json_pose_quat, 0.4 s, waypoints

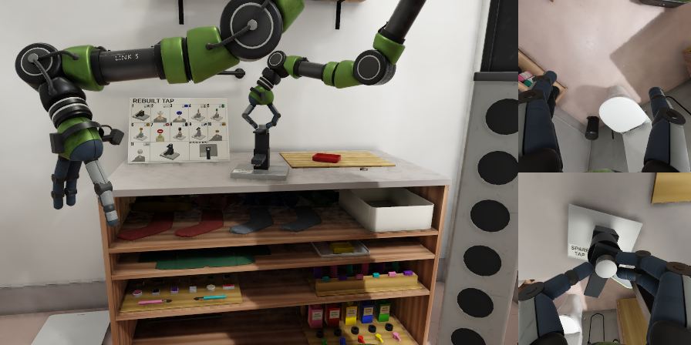R 633 -196 173, -2 -3 -100, -71 -71 4, 29, tips 0 -24 130, 12 22 131, -12 22 131. L 443 593 129, 0 0 -100, -100 0 0, 126, tips 0 75 145, 12 -74 147, -12 -74 147. Base. Camera -142 906 344, 56 -79 -24, -81 -58 1
{"right": {"position": [0.633, -0.196, 0.173], "rotation": [0.018, 0.923, -0.384, -0.003], "gripper": 0.029, "thumb": [0.000, -0.024, 0.130], "index": [0.012, 0.022, 0.131], "middle": [-0.012, 0.022, 0.131]}, "left": {"position": [0.443, 0.593, 0.129], "rotation": [0.001, 0.707, -0.707, 0.000], "gripper": 0.126, "thumb": [0.000, 0.075, 0.145], "index": [0.012, -0.074, 0.147], "middle": [-0.012, -0.074, 0.147]}, "base": [0.000, 0.000, 0.000]}

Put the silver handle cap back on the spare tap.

{"right": {"position": [0.629, -0.198, 0.200], "rotation": [0.003, 0.923, -0.384, -0.001], "gripper": 0.067, "thumb": [0.000, -0.044, 0.145], "index": [0.012, 0.043, 0.146], "middle": [-0.012, 0.043, 0.146]}}
